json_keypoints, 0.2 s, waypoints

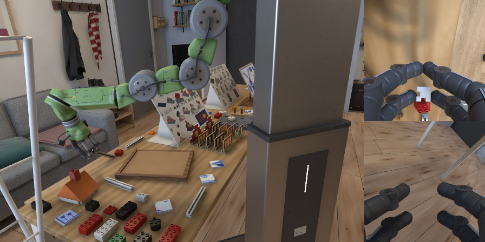R 321 -363 637, 88 -22 -42, 5 -84 55, 29, tips 18 -23 147, 18 22 147, -18 22 147, -18 -22 147. L 285 650 845, 21 -20 -96, 71 71 0, 0, tips 19 5 147, 18 -9 147, -18 -16 146, -18 15 146. Base. Camera -685 506 1278, 91 -24 -34, -28 -96 -7
{"right": {"points": [215.7, -336.1, 686.9, 320.2, -342.0, 623.2, 322.7, -383.2, 650.2], "thumb": [18.4, -23.0, 146.5], "index": [18.4, 22.4, 146.6], "middle": [-18.4, 22.4, 146.6], "ring": [-18.4, -22.4, 146.6]}, "left": {"points": [260.3, 674.2, 959.9, 292.1, 656.7, 845.1, 278.0, 642.6, 845.1], "thumb": [18.6, 4.7, 146.7], "index": [18.4, -8.9, 146.7], "middle": [-18.4, -16.1, 146.5], "ring": [-18.4, 14.5, 146.4]}, "base": [0.0, 0.0, 0.000]}

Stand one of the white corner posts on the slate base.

{"right": {"points": [215.9, -336.3, 686.7, 320.3, -341.9, 622.7, 322.9, -383.6, 650.0], "thumb": [18.4, -22.9, 146.6], "index": [18.4, 22.7, 146.7], "middle": [-18.4, 22.7, 146.7], "ring": [-18.4, -22.8, 146.7]}, "left": {"points": [258.2, 677.1, 962.6, 296.3, 652.4, 851.1, 282.2, 638.2, 851.2], "thumb": [18.6, 3.0, 146.0], "index": [18.4, -6.9, 145.9], "middle": [-18.4, -14.9, 146.2], "ring": [-18.4, 13.4, 146.1]}, "base": [-0.1, 0.0, 0.000]}
